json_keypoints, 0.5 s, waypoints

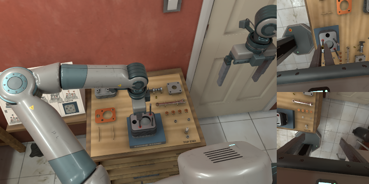R 453 -260 384, 0 0 -100, 0 -100 0, 128. L 436 126 240, 0 0 -100, 100 0 0, 10. Base. Camera -5 151 1017, 59 -4 -81, -12 -99 -4
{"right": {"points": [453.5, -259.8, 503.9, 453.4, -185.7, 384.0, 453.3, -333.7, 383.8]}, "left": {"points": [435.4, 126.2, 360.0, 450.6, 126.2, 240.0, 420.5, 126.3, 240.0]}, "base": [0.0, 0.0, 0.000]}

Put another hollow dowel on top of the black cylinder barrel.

{"right": {"points": [454.6, -260.4, 503.1, 454.5, -186.4, 383.2, 454.3, -334.4, 383.1]}, "left": {"points": [435.2, 128.1, 280.0, 448.9, 128.2, 160.1, 422.6, 128.3, 160.0]}, "base": [-0.4, -0.6, 0.000]}
